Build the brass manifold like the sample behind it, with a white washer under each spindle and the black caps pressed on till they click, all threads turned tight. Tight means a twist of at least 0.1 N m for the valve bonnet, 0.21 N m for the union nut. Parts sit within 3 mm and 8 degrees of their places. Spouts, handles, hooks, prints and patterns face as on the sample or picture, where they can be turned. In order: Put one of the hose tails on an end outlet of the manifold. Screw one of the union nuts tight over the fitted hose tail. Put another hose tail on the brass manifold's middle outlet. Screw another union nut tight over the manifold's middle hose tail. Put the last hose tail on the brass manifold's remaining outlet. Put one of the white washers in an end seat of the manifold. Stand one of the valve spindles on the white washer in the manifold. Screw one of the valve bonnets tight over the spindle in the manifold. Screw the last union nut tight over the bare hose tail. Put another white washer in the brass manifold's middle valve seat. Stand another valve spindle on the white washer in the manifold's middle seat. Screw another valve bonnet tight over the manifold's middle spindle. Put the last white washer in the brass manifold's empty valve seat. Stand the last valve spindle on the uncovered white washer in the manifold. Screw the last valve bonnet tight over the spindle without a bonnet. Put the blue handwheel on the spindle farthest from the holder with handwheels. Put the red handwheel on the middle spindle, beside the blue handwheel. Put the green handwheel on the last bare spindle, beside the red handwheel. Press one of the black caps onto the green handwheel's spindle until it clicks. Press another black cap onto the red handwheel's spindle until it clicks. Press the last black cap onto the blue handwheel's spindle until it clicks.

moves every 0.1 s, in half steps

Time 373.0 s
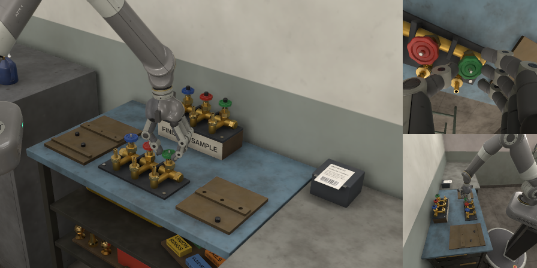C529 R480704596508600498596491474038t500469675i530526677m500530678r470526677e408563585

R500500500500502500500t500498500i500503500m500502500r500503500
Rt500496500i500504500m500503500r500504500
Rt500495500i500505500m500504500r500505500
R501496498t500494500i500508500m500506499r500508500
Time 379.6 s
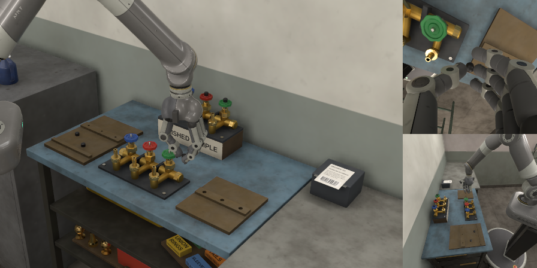C529 R492695578505600499597495475010t500483675i530511677m500516678r470512677e412561576

R451500574
R460506562
R471514543
R482516525
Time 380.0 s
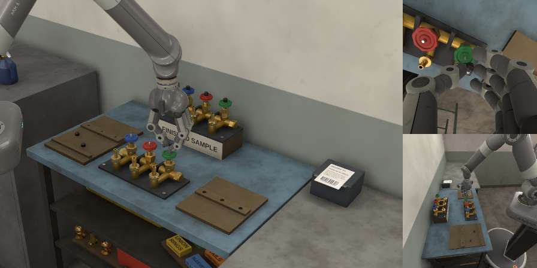C529 R482696593505600499597495475010t500483675i530511677m500516678r470512677e407560581

R491512512
hold
hold
hold
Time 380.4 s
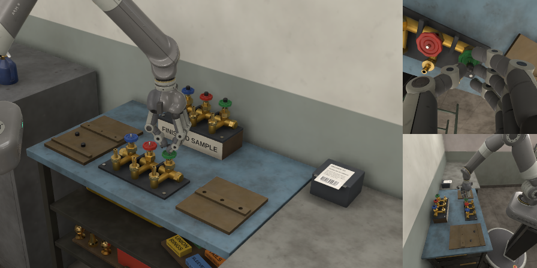C529 R480698596505600499597495475010t500483675i530511677m500516678r470512677e407561582

R500508500502500501500
R500514500503500503500
R501516498
R500512500
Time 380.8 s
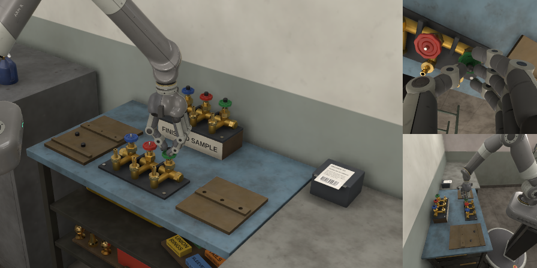C529 R480700596503600500597497475010t500483675i530511677m500516678r470512677e409562582

R500506500e501506509
hold
hold
Rt500502500
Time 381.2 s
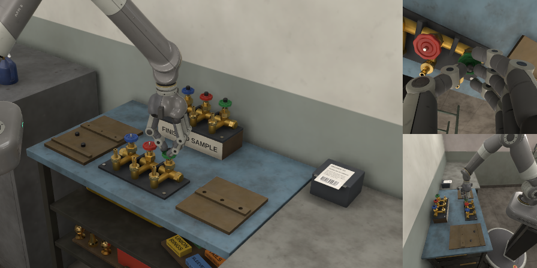C529 R481701596503600500597497475010t500483675i530511677m500516678r470512677e409563583

Rt500501500m500498499
Rt500499500m500501500
Rt500498500i500502500m500502500r500502500
Rt500497500i500504500m500503500r500504500
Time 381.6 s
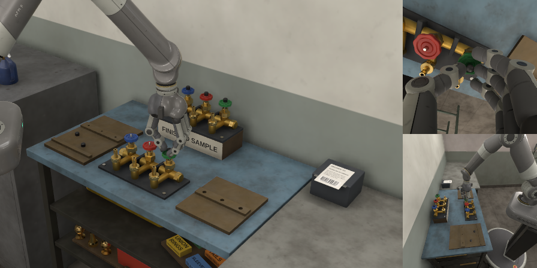C529 R480701596503600500597497475012t500482676i530511677m500517678r470512677e409563583

Rt500496500i500505500m500504500r500505500
Ri500506500m500503500r500506500
Ri500505501
Ri500504501r500503501
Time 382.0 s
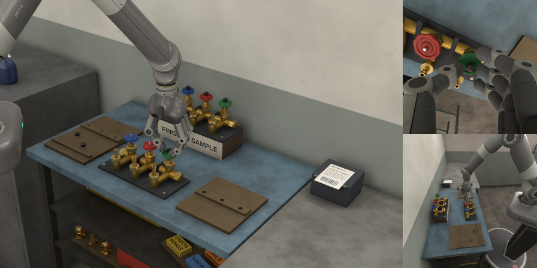C529 R480701596503600500597497475020t500478676i530518678m500521678r470519677e409563583

R503490499499500502500r500502501
R504478500500500506500
R504482500i500501500
R503494499
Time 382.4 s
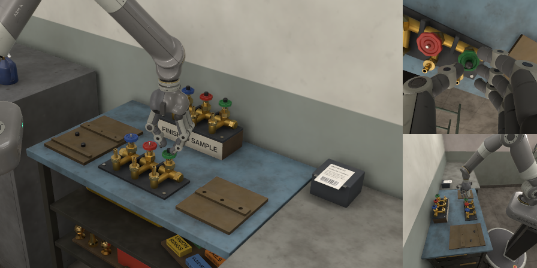C529 R481698596500600500597500475020t500478676i530520678m500521678r470520678e409562582

Rm500499500
hold
Rt500503500i500497500m500497500r500497500
Rt500505500i500495500m500494500r500495500
Rt500505500i500495500r500495500
